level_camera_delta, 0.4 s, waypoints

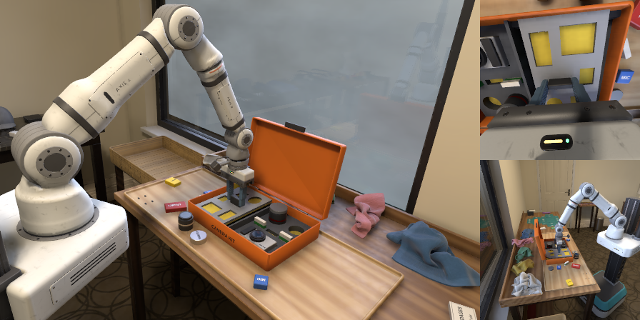R 15 564 990, 1 100 1, -69 0 72, 47. Camera 645, 2 39 92, 100 -5 0

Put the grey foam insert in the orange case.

R500501500500500500530
